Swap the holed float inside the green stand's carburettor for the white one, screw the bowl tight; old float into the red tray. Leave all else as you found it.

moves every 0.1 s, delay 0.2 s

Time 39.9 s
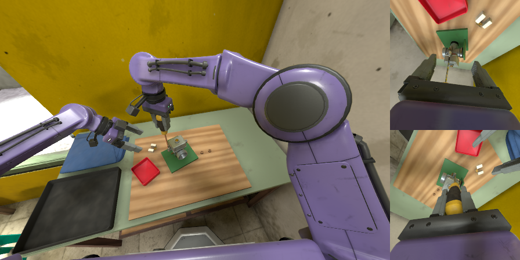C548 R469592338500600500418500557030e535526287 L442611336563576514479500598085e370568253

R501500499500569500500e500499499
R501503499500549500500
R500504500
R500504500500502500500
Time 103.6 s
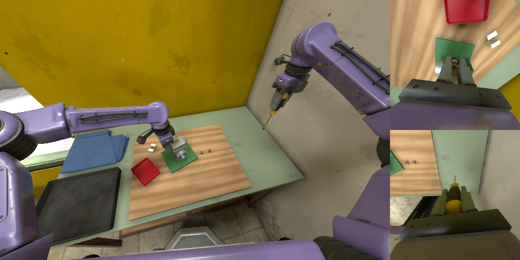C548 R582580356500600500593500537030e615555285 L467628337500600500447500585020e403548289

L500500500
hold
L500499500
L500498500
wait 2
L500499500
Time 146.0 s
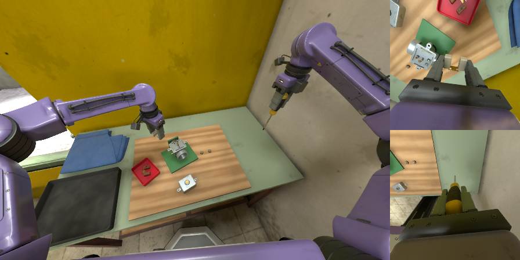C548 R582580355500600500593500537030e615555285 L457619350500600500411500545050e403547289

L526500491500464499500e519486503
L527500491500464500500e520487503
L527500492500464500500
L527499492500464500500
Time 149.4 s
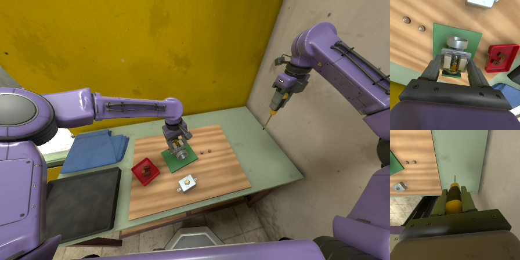C548 R582580355500600500593500537030e615555285 L479626343500600500415500447064e421538291

L506482481500516500500e491494493
L507493476500521500500e492497495
L508499474500523500500e492499497
L508500473500524500500e493500498
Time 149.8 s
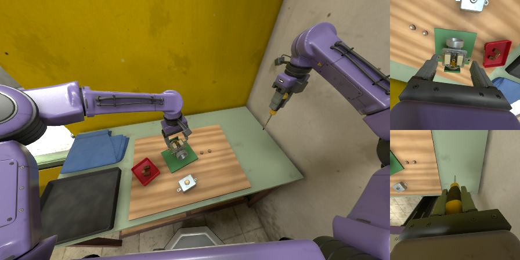C548 R582580356500600500593500537030e615555285 L481618339500600500409500459077e418535289

L509500473500524500500e494500498
L508501473500524500500e494501498
L508500474500524500500e495502499
L508500473499524500500e495503500
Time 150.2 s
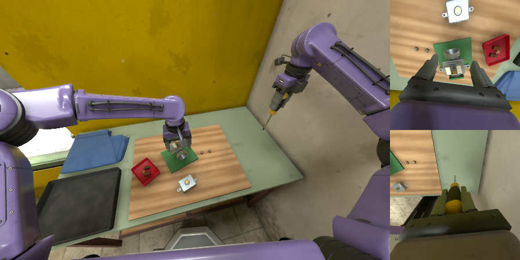C548 R582580356500600500593500537030e615555285 L484618330500600501401500487077e416535288

L508500473499524500500e496502500
L509500473499523500500e497502500
L508501474500523500500e498503501
L508504476500524500500e498505502
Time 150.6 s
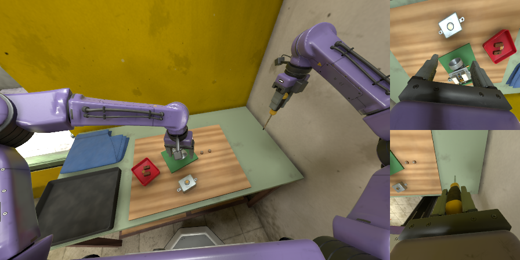C548 R582580356500600500593500537030e615555285 L486618320500600500401500516077e414536287

L506509479500524500500e499509505
L505515484500524500500e500512507
L504521488500523500500e500516510
L503525490500524500500e501517510
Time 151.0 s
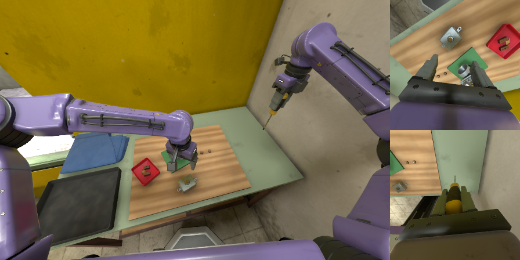C548 R582580356500600500593500537030e615555285 L489620312500600500410500544077e413538289

L503526491500524500500e501520511
L502526491500524500500e501521510
L503526491500523500500e501521510
L502528492500520500500e503519509
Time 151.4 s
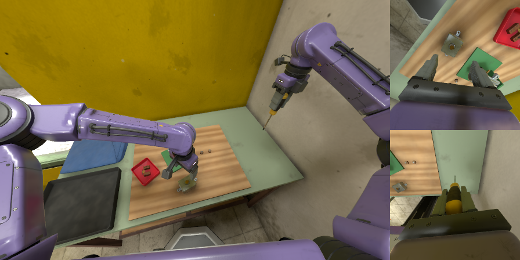C548 R582580355500600500593500537030e615555285 L490629308500600500427500568077e413545292

L502531493500515500500e503519509
L501527496500510500500e504518508
L500517498
L500507500
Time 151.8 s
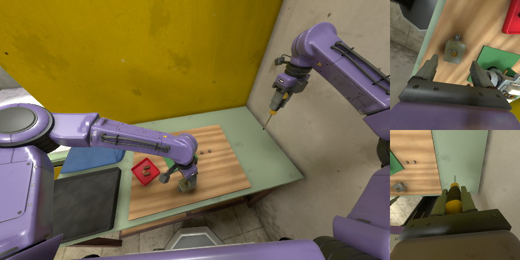C548 R582580356500600500593500537030e615555285 L491639306500600500445500583077e415552296

hold
hold
hold
L500509500
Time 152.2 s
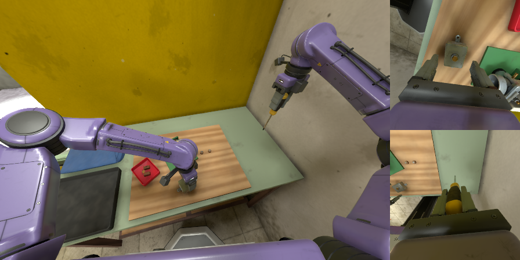C548 R582580356500600500593500537030e615555285 L491642306500600500447500585077e415553296

L500519500
L500528499
L500529500e504518506
L500523500
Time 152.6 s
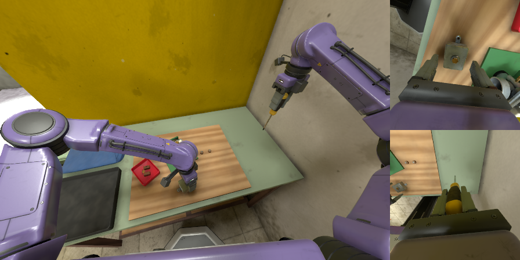C548 R582580356500600500593500537030e615555285 L491647306500600500447500585077e416556298

L500515500
hold
hold
hold
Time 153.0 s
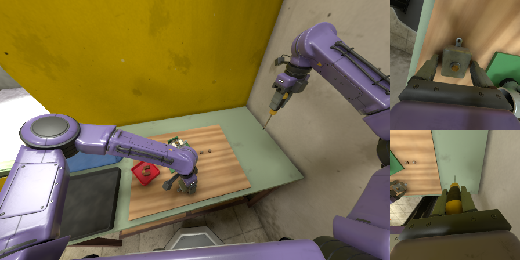C548 R582580355500600500593500537030e615555285 L491654306500600500447500585077e417560299

L499500500500500500460
L499500500500500500460
L500500500500500500460
L500500499500500500490
L500500499500500500490
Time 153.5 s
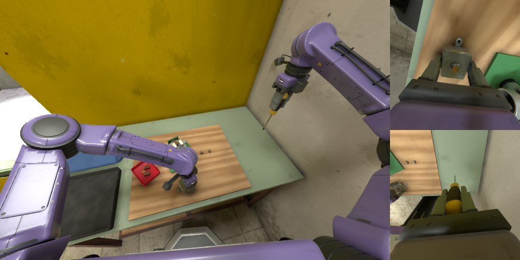C548 R582580356500600500593500537030e615555285 L491654306500600500447500585057e417560299

L500500499500500500490
L500500500
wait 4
L500494500
L500488500
L500479500
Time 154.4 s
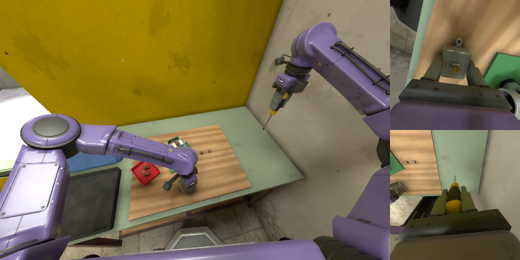C548 R582580356500600500593500537030e615555285 L491654306500600500447500585057e417559299

L500473499e494487495
L500468499
L500468500
L500474500
